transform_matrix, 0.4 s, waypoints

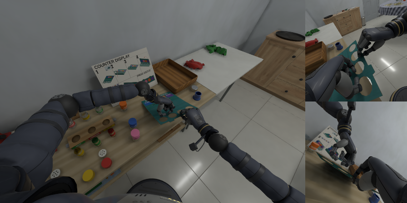R 506 -97 122, 57 40 -72, 59 41 70, 0, tips 16 42 123, 17 53 123, 6 45 63, -10 43 56, -22 42 51. L 498 -15 114, -31 -20 -93, -61 79 3, 6, tips 18 -32 106, 18 -63 107, 6 -43 74, -10 -40 65, -21 -39 59. Base. Camera 127 11 657, 64 10 -76, 15 -99 0
right matrix: -0.568 0.590 0.574 0.506 0.823 0.407 0.397 -0.097 0.001 0.698 -0.717 0.122; gripper: 0.000; thumb: 0.016 0.042 0.123; index: 0.017 0.053 0.123; middle: 0.006 0.045 0.063; ring: -0.010 0.043 0.056; little: -0.022 0.042 0.051
left matrix: -0.730 -0.611 -0.305 0.498 -0.576 0.791 -0.205 -0.015 0.367 0.026 -0.930 0.114; gripper: 0.006; thumb: 0.018 -0.032 0.106; index: 0.018 -0.063 0.107; middle: 0.006 -0.043 0.074; ring: -0.010 -0.040 0.065; little: -0.021 -0.039 0.059
base: 0.000 0.000 0.000

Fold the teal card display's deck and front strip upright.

right matrix: -0.569 0.591 0.573 0.506 0.823 0.408 0.396 -0.097 0.001 0.696 -0.718 0.122; thumb: 0.019 0.068 0.110; index: 0.022 0.031 0.111; little: -0.021 0.041 0.052
left matrix: -0.779 -0.589 -0.214 0.546 -0.573 0.808 -0.137 0.025 0.253 0.016 -0.967 0.093; thumb: 0.018 -0.031 0.106; index: 0.018 -0.062 0.109; middle: 0.006 -0.044 0.074; ring: -0.010 -0.040 0.066
